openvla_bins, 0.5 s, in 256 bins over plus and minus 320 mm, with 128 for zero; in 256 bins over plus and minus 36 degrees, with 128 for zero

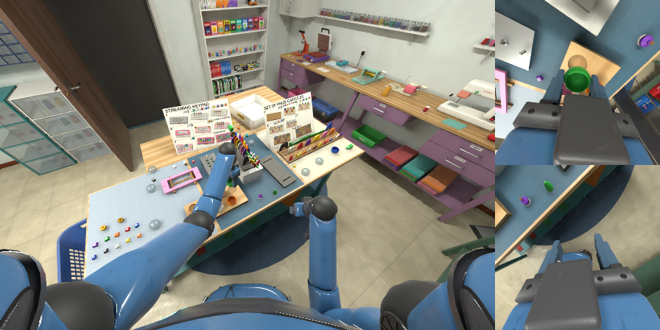R 227 195 712, 0 29 96, 100 -1 1, 63. L -85 87 872, 0 66 75, 73 52 -45, 49. Base. Head 0 49. Camera 1630, 0 -66 -75

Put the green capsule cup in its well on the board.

128 128 128 128 128 128 170 128 137 139 130 131 128 128 128 128 128 128 128
